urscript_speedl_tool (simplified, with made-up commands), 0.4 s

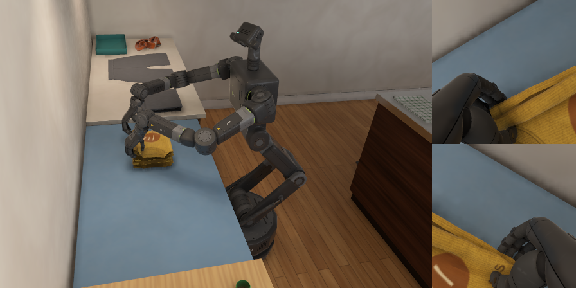R -371 1066 1698, 34 93 -13, -92 31 -22, 27, tips 15 26 124, 21 67 125, 4 69 125, -12 68 122, -28 70 109. L -323 1065 1528, 25 93 27, 92 -31 22, 26, tips 15 -27 124, 21 -67 125, 4 -68 125, -13 -67 121, -28 -69 109. Base. Camera 1153, 3 55 84, 100 -6 0

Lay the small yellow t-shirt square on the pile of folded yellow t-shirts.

right: speedl(in_tool([0.001, 0.028, -0.008, 0.00, 0.00, 0.00]), a=5)
right: rq_move(212)
right: set_thumb([0.002, 0.015, -0.002])
right: set_index([0.000, -0.011, -0.002])
right: set_middle([-0.001, -0.008, -0.002])
right: set_ring([0.000, -0.010, 0.000])
right: set_little([0.000, -0.010, 0.000])
left: speedl(in_tool([0.003, -0.032, -0.009, 0.00, 0.00, 0.00]), a=5)
left: rq_move(233)
left: set_thumb([0.002, -0.016, -0.004])
left: set_index([0.000, 0.011, -0.002])
left: set_middle([0.000, 0.010, -0.003])
left: set_ring([0.000, 0.003, 0.000])
left: set_little([0.000, 0.005, 0.000])
set_base([0.000, 0.000, 0.000])
